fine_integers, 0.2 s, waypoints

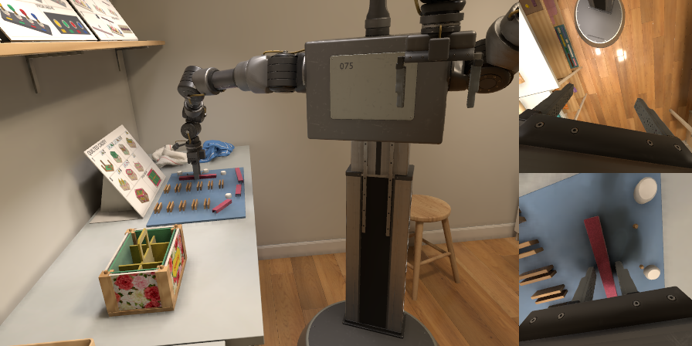R -141 -780 25, 0 0 -100, -91 -41 0, 36. L 356 150 439, 0 0 -100, 0 100 0, 110. Base. Camera 1134 149 576, -84 -41 -34, -41 91 -8
-14055,-77951,2473,26368,-17024,3,3590,35611,14997,43913,19,-31416,7,11000,0,0,0

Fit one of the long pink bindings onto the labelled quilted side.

-14047,-77970,2545,26359,-17011,2,0,35619,15026,43903,18,-31417,8,11000,6,3,3
